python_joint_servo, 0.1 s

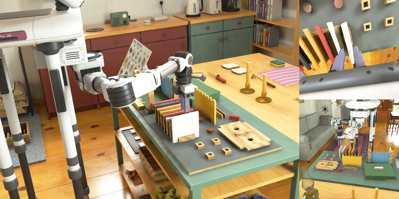R joints 80 96 -83 121 -81 93 34, 628 -131 173, 1 0 -100, 14 -99 0, 24. Torso joints 646. Base. Camera 236 -1453 807, 16 91 -39, 98 -21 -7
arm.servo_j([1.398, 1.684, -1.440, 2.118, -1.409, 1.617, 0.595])
arm.gripper.move(0.024)
torso.move(0.646)
base.move(0.000, 0.000, 0.000)

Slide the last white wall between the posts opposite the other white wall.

arm.servo_j([1.394, 1.675, -1.457, 2.121, -1.426, 1.607, 0.600])
